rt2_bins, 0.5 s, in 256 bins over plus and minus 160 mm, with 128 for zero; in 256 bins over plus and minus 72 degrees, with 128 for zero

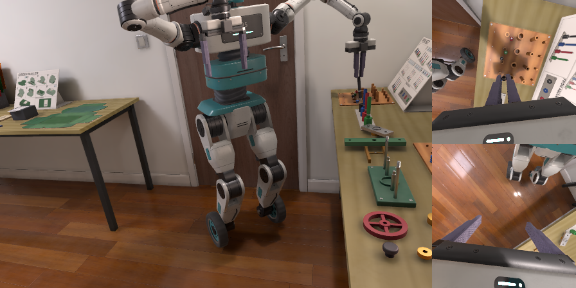R 388 -209 1076, 0 0 -100, 0 100 0, 128. L 233 588 882, 0 0 -100, 38 92 0, 14. Base. Camera 1389 -687 1264, -86 34 -39, 42 90 -13

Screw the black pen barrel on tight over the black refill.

0 128 128 128 128 128 128 0 102 150 107 128 128 164 230 128 128 128
